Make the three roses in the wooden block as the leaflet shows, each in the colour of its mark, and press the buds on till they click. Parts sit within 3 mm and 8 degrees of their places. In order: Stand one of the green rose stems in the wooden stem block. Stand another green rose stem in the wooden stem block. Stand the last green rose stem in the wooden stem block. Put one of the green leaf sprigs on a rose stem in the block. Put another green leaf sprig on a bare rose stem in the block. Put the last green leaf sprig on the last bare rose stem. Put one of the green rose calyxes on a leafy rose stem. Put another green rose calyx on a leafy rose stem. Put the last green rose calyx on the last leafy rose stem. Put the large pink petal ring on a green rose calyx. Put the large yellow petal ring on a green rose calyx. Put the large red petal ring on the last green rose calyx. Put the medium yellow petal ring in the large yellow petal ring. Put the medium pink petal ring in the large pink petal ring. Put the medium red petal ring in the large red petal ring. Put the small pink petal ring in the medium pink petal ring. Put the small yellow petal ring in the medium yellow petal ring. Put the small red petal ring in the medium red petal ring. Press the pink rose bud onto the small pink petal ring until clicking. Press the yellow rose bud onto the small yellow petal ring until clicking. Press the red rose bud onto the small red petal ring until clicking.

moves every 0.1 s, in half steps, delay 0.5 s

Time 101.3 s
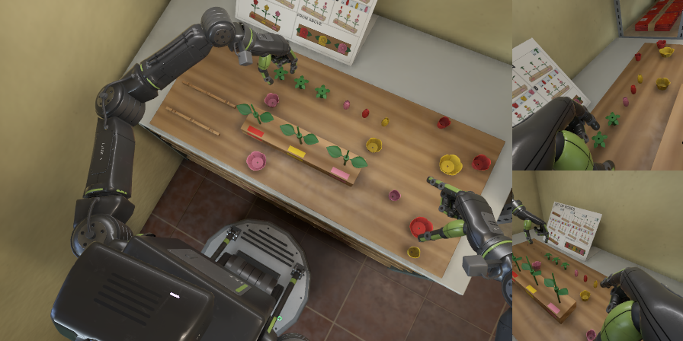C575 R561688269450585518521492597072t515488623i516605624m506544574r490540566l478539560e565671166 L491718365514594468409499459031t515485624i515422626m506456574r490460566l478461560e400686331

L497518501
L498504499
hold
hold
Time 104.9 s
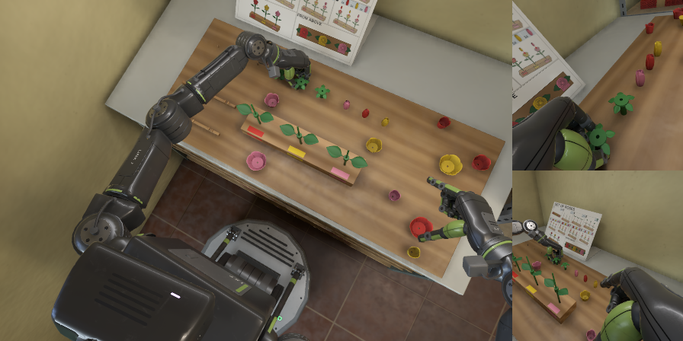C575 R561688269450585518521492597072t515488623i516605624m506544574r490540566l478539560e565671166 L500749373514594469409500458002t515467625i516442626m506456574r490460566l478461560e418697326

hold
L496484498m500500498r500499498l500499499e498488506
L498468495
L507446477500498500500
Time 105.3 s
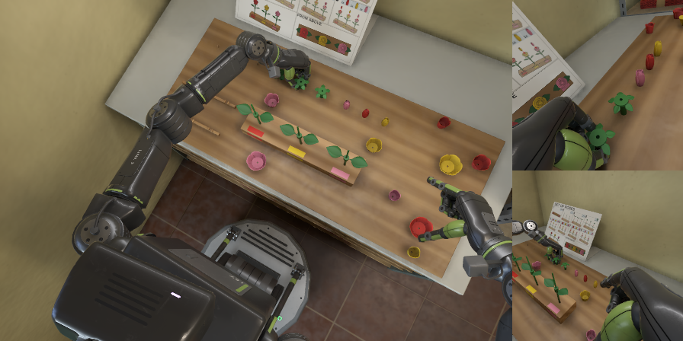C575 R561688269450585518521492597072t515488623i516605624m506544574r490540566l478539560e565671165 L500749373514594469409500458002t515467625i516443626m506456571r490460563l479461557e419697326

L518432458500494500500
L524428443501494498500
L529430436501494498500
L531434431500494500500e490470509
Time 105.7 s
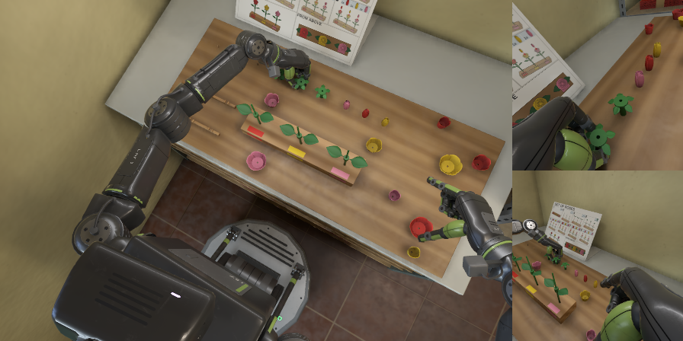C575 R561688269450585518521492597072t515488623i516605624m506544574r490540566l478539560e565671165 L501745372514594469409500458002t515468625i516444626m506456568r490459561l479460555e417695327

L532436429498494499500e499466508
L532438429498494499500
L530438428500494500500
L531438426500494500500
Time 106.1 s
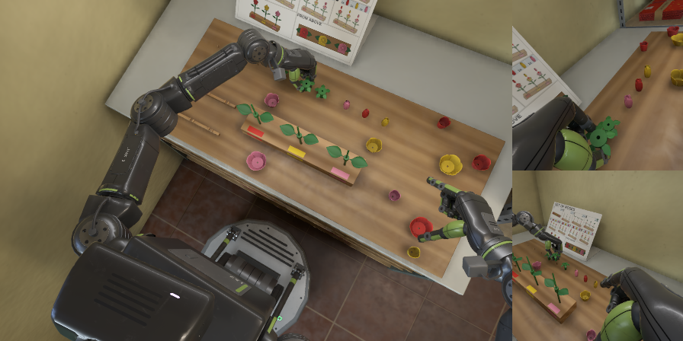C575 R561687269450585518521492597072t515488623i516605624m506544574r490540566l478539560e565671165 L506731361516594470411500454003t515468625i516444626m506456568r490459561l479460555e410692329

L533440425498494499500
L533442425498494499500
L533442425500494500500
L534444423500494500500
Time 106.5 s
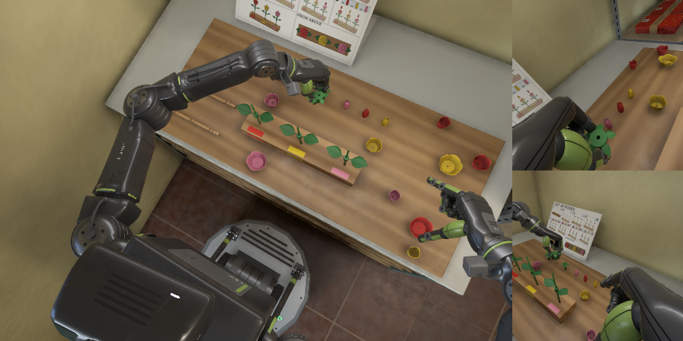C575 R561688269450585518521492597072t515488623i516605624m506544574r490540566l478539560e565670166 L514718345517594471413500450003t515468625i516444626m506456568r490459561l479460555e410684331

L534448423500494500500e543460490
L531456431500496500500
L525468441500496500500
L514488460
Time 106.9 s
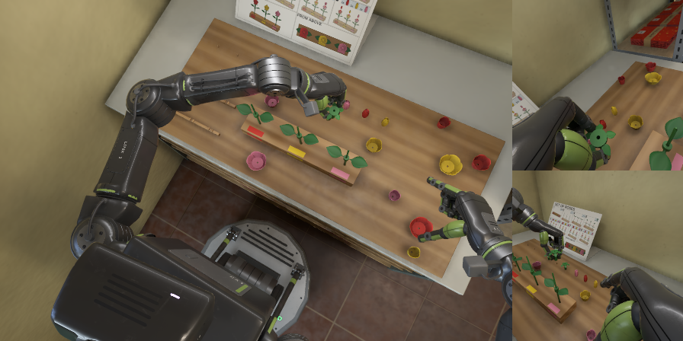C575 R561688269450585518521492597072t515488623i516605624m506544574r490540566l478539560e565670166 L523704326519594471416500446003t515468625i516444626m506456568r490459561l479460555e417678330

L506504481
L500508494498500499500
hold
L496498498
